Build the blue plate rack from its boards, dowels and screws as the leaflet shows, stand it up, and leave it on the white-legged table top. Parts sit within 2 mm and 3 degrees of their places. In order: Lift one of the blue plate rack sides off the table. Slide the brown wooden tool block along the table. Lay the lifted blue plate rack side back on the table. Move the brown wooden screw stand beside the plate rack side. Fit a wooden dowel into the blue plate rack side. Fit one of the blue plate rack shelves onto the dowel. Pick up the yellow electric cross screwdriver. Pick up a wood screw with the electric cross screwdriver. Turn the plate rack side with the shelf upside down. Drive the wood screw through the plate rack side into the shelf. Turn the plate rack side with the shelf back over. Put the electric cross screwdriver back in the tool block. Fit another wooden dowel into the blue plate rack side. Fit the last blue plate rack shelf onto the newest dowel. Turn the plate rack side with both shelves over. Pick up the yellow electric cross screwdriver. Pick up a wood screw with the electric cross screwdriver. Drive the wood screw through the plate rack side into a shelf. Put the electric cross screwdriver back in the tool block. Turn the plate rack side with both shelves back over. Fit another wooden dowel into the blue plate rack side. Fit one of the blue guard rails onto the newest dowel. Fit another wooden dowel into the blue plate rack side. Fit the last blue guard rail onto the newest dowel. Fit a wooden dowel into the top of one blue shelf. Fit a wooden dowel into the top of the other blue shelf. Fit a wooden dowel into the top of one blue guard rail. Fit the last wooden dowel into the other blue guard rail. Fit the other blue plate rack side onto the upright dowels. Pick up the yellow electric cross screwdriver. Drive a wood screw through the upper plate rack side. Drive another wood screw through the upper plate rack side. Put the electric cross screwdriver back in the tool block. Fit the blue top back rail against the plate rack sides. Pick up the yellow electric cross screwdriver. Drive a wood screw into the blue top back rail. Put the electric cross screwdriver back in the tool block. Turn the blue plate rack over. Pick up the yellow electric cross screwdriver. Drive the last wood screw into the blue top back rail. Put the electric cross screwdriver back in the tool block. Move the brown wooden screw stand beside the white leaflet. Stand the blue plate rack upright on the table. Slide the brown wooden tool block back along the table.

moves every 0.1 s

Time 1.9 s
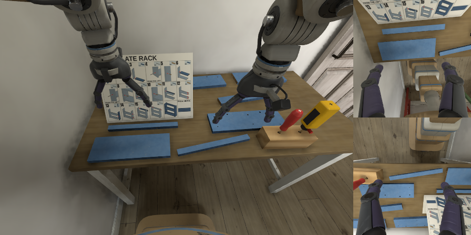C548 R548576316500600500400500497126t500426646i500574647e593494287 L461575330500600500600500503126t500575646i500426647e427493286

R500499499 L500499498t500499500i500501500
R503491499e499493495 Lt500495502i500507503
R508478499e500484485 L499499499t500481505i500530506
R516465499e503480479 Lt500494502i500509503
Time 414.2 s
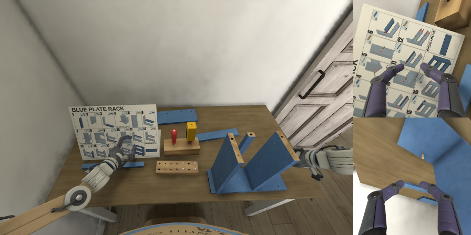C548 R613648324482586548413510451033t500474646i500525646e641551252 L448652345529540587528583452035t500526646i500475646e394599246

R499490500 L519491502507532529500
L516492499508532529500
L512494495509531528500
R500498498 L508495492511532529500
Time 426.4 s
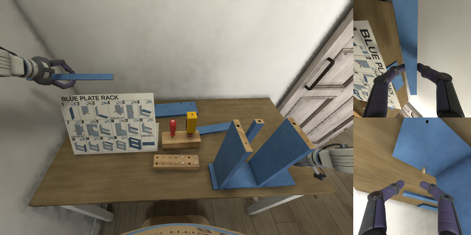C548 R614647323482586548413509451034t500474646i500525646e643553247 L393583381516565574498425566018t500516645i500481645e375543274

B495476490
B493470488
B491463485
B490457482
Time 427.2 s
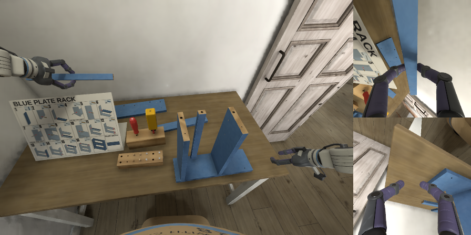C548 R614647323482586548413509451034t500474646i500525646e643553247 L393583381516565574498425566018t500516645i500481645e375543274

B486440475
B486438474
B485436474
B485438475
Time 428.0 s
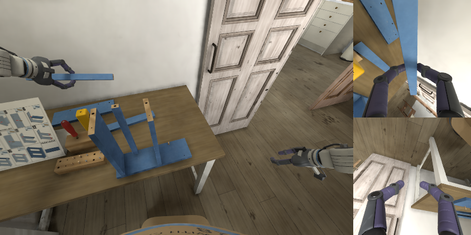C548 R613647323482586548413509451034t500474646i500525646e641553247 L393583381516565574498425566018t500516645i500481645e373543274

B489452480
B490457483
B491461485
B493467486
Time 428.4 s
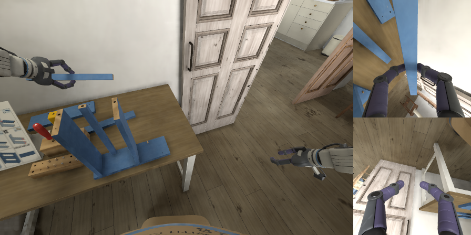C548 R613647323482586548413509451034t500474646i500525646e641553248 L393583381516565574498425566018t500516645i500481645e373543274

B495475489
B496481492
B497488496
hold
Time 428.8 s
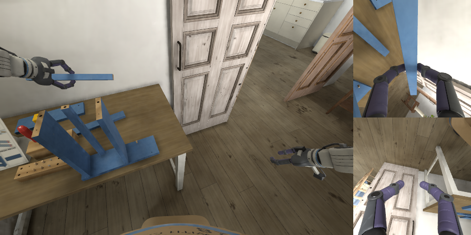C548 R613647324482586548413509451034t500474646i500525646e641553247 L393583381516565574498425566018t500516645i500481645e373543274

hold
hold
hold
Lt500468481i500550463
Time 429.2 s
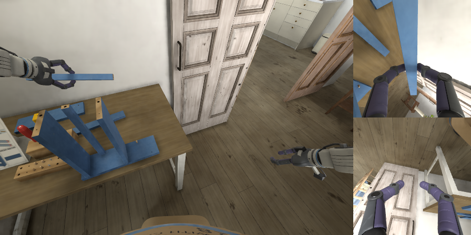C548 R613647323482586548413509451034t500474646i500525646e642553247 L393583381516565574498425566018t500516645i500481645e374543275

hold
hold
hold
L514496504503503506500
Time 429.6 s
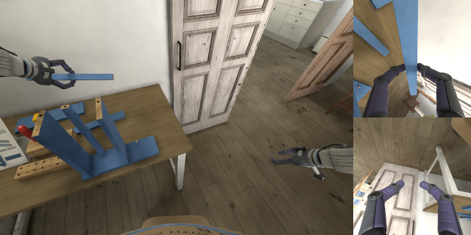C548 R613647323482586548413509451034t500474646i500525646e642553248 L393583381515565575499424566018t500516645i500482645e374543275

L531492509506506513500
L545489512508509519500
L553487512510510523500
L557487509512510525500
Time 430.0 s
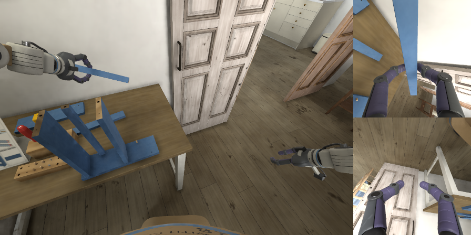C548 R613647323482586548413509451034t500474646i500525646e642553247 L413578387508558581530421553018t500516645i500482645e379542281

L557489504513510525500
L557494498513509526500
L557501492512508529500
L551512484510506530500
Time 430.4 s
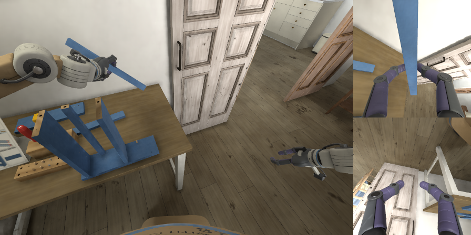C548 R613647323482586548413509451034t500474646i500525646e642553247 L438577386498543590567434533018t500516645i500482645e389543289

L545522475508504530500
L533532468504501528500
L522538465501499526500
L512541462499498523500
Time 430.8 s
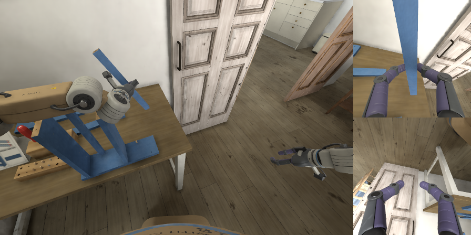C548 R613647323482586548413509451034t500474646i500525646e641553247 L451592373484535592589465529018t500516645i500482645e402551295

L505541461497497520500
L501542459495496519500
L498539459495496518500
L497533463496497515500
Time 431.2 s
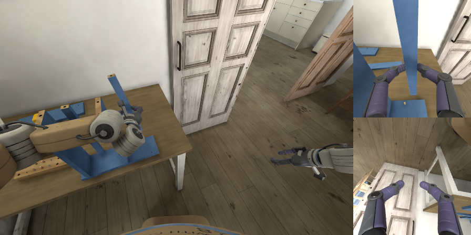C548 R613647323482586548413509451034t500474646i500525646e641553247 L451609355471534589594492534018t500516645i500482645e409572291

L497525470496497511500
L497514482
hold
hold
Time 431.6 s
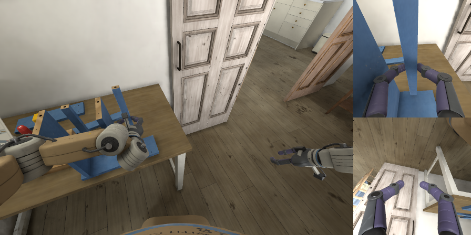C548 R613647324482586548413509451034t500474646i500525646e641553248 L451615350466535588593500536018t500516645i500482645e411579287

hold
L498498499500500501500
hold
L498501499
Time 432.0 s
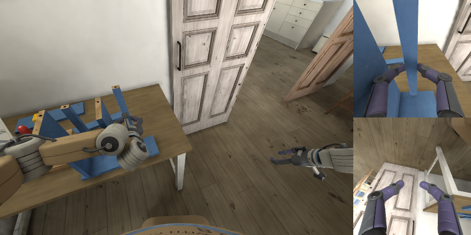C548 R613647324482586548413509451034t500474646i500525646e641553248 L450615350466534587593501536018t500516645i500482645e411579287

L498504500500499500500
L498505501
L497506501501499501500
L497504500
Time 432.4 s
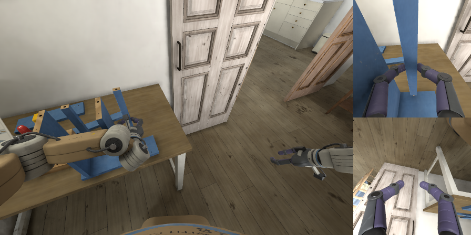C548 R613647324482586548413509451034t500474646i500525646e641553248 L450618350464533587593501537018t500516645i500482645e412578288

hold
hold
L500500498499500499500
L501502498
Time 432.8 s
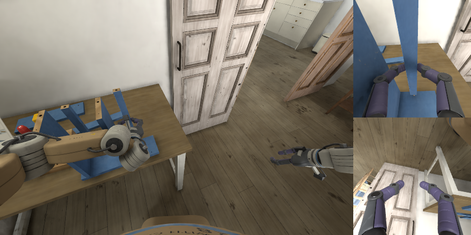C548 R613647324482586548413509451034t500474646i500525646e641553248 L450618350464534587593501538018t500516645i500482645e412578288

L500504498
L499504499
L499505499
L499507499
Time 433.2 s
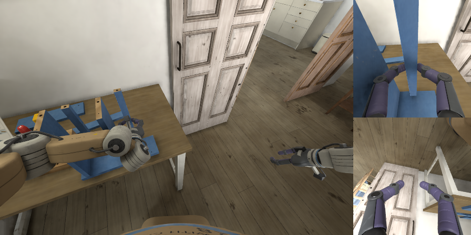C548 R613647324482586548413509451034t500474646i500525646e641553248 L450619351464533587593501538018t500516645i500482645e413578289

hold
Lt500466479i500548466
hold
hold
L498501498
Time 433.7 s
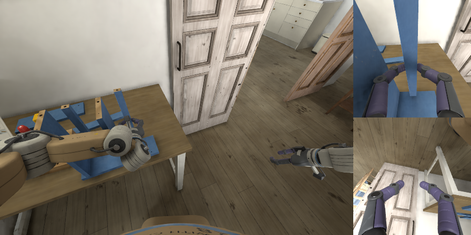C548 R613647324482586548413509451034t500474646i500525646e641553249 L450619351464533587593501538018t500515645i500481645e413578290

L498495498500501500500
L498491499502501500500
L499487499
L499490497
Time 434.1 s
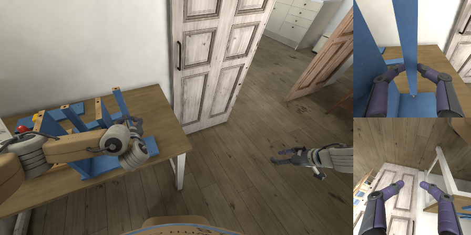C548 R613647323482586548413509451034t500474646i500525646e641553247 L450616350465532588593500537018t500516645i500481645e412578288

hold
L499498499
hold
L499499499
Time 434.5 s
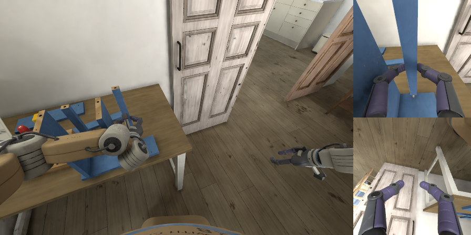C548 R613647323482586548413509451034t500474646i500525646e641553248 L450615351465532588593500537018t500516645i500481645e412578288

L499501498
L500503498
L500503499499500499500
L500503499
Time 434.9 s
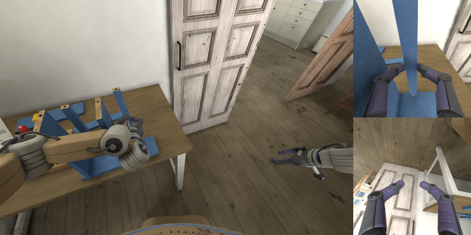C548 R613647324482586548413509451034t500474646i500525646e641553248 L450617350465533588593500537018t500516645i500481645e412578288

hold
hold
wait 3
L498499499
hold
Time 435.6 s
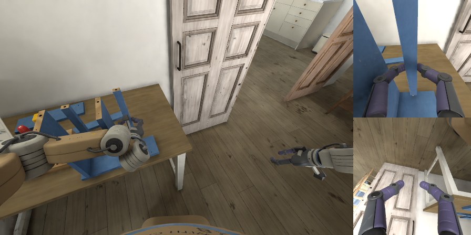C548 R613647324482586548413509451034t500474646i500525646e641553248 L450618350465533588593500537018t500516645i500481645e412578288

hold
hold
L499500498500499501500
L499501497
L499502498
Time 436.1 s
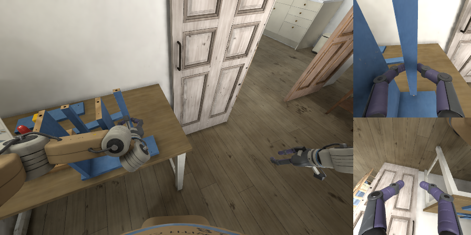C548 R613647324482586548413509451034t500474646i500525646e641553248 L450618350464533587593501538018t500516645i500481645e413578288

L499503499
L499503499
L499503498
L499502498
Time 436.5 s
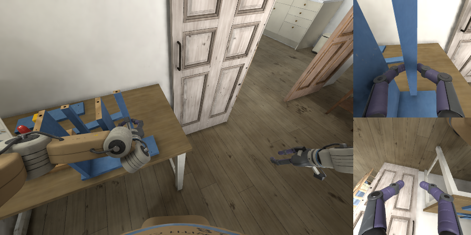C548 R613647324482586548413509451034t500474646i500525646e641553248 L450620350464533587593501538018t500516645i500481645e414578289

hold
hold
L499505499499500500500
L499510499
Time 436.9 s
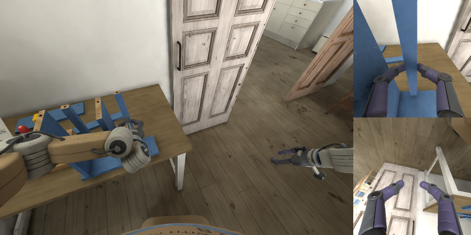C548 R613647324482586548413509451034t500474646i500525646e641553248 L450621351464533587593501538018t500515645i500481645e414578289

L499512498
L499514498
L499516498
L499517498
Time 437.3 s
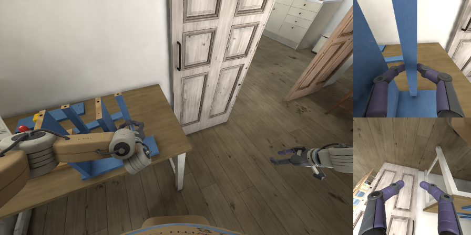C548 R612647324482586548413509451034t500474646i500525646e641553249 L450624351464532588592501538018t500515644i500481645e416577291

L499516498
hold
hold
L499504497t500474486i500540477
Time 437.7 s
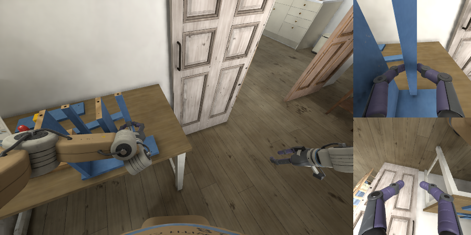C548 R612647324482586548413509451034t500474646i500525646e641554249 L450625351464532587592501538018t500515644i500481645e417577291

L499500498t500490496i500515495
L499500498t500501500i500499500
Lt500503500i500498500
Lt500505500i500496500
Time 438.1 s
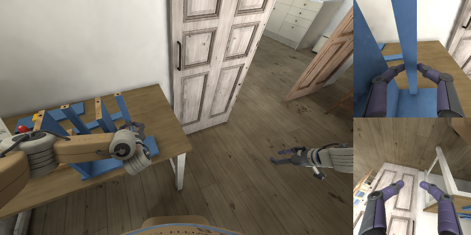C548 R613647324482586548413509451034t500474646i500525646e641553248 L450625350464533587593501538023t500518645i500479646e416577290

Lt500510500i500493500
Lt500509501
Li500497501
L499498497
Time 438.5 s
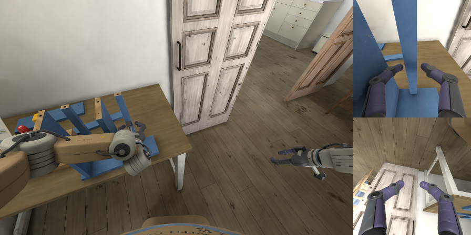C548 R613647324482586548413509451034t500474646i500525646e641553248 L450625350464533587593501538039t500528646i500472646e416578290

L503496488
L508493478e497513490
L509492473
L509492474
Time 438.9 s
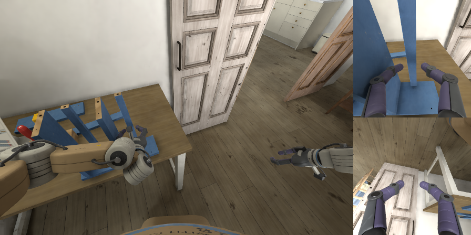C548 R613647324482586548413509451034t500474646i500525646e641553248 L453623341464534587593501538039t500528646i500473647e415583286

L506494483
hold
hold
hold
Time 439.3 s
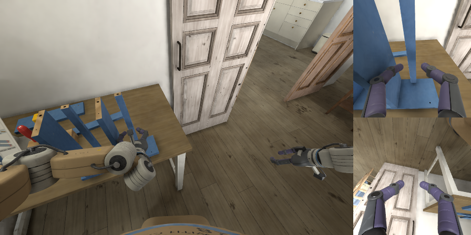C548 R613647324482586548413509451034t500474646i500525646e641553248 L454622339464534587593501538039t500528646i500473647e415585284

L510488502503501497500t500495501i500506500
L522476505505503494500t500490501
L528464508507503492500t500495500i500506500
L527455511508502490500t500494500i500506500
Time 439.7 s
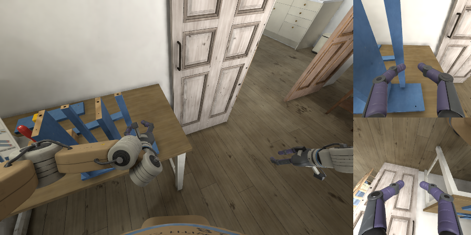C548 R613647324482586548413509451034t500474646i500525646e641553248 L463613341469531590593492535026t500521647i500478647e419583286

L521450514510502490500t500495498i500506498e509481515
L514446516511501491500t500486495i500518493e505474518
L505445517511499493500t500495498i500508497e500471518
L497446517512498494500t500491497i500514495e497471516
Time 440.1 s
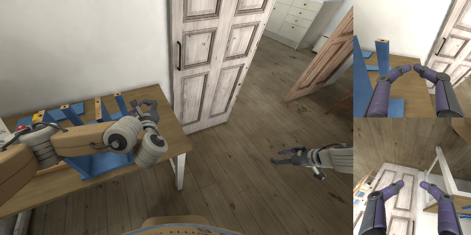C548 R613647324482586548413509451034t500474646i500525646e641553248 L469588349473519594591473532003t500511643i500492643e421574293

L489446517513498495500t500507503i500492504e493470514
L483445517513497496500e489469511
L478448515512495497500i500490504e486468508
L473451513511495498500
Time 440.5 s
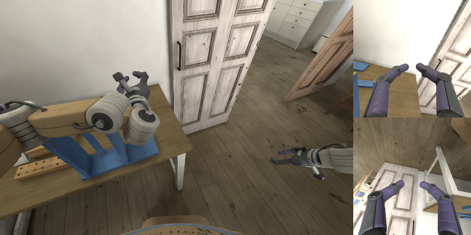C548 R613647324482586548413509451034t500474646i500525646e641553248 L462565357468504595587463531016t500517646i500484646e416561297

L469452513511496498500
L465454513510497499500
L459461512508499501500
L453470511505501503500
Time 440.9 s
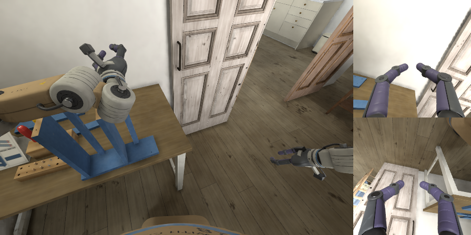C548 R613647323482586548413509451034t500474646i500525646e641553247 L446547363466492593587459528017t500517646i500484647e404551297

L451493507498504506500
L454516502492505507500
L463528497489505506500
L476528494489504504500
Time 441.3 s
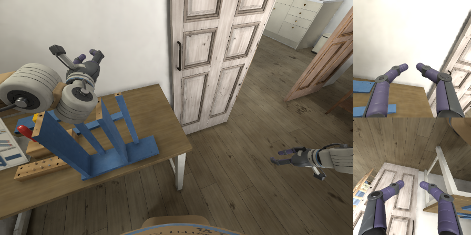C548 R613647324482586548413509451034t500474646i500525646e642553248 L429554364473499596592470526017t500517646i500484647e387544288

L488517495
L496506497498500501500
hold
hold
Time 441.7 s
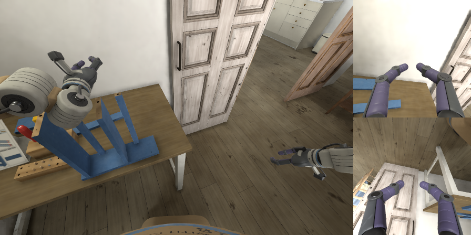C548 R613647324482586548413509451034t500474646i500525646e641553248 L427558363473502596593473526017t500517646i500484647e384544285

B500500501
B504501511
B509503528
B514506543
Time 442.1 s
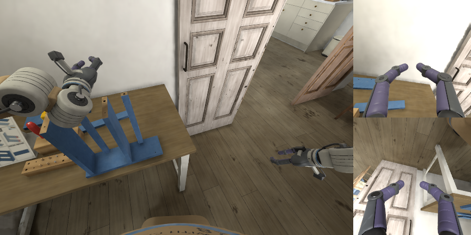C548 R613647324482586548413509451034t500474646i500525646e641553246 L427558364473503596592472526017t500517646i500484647e385544287

B515506548
B514506544
B510504530
B506502515
